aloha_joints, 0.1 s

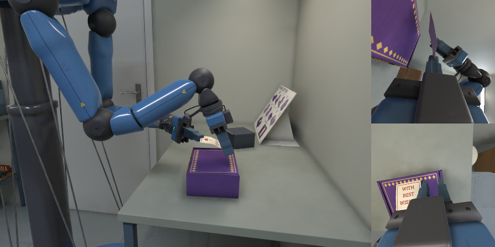R joints -10 17 103 -5 -98 10, 591 -141 149, 38 -1 -93, -3 -100 0, 25. L joints -22 -11 103 72 -25 23, 498 -54 159, 69 -72 -10, 14 0 99, 0. Torso joints 726. Base. Camera 527 -884 412, -9 97 -24, 100 9 0
[-0.391, -0.190, 1.794, 1.265, -0.437, 0.394, 0.00, -0.179, 0.290, 1.791, -0.079, -1.703, 0.180, 0.27, 0.726, 0.000, 0.000, 0.000]

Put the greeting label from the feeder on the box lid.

[-0.391, -0.189, 1.776, 1.300, -0.432, 0.355, 0.00, -0.179, 0.290, 1.791, -0.079, -1.703, 0.180, 0.27, 0.726, 0.000, 0.000, 0.000]
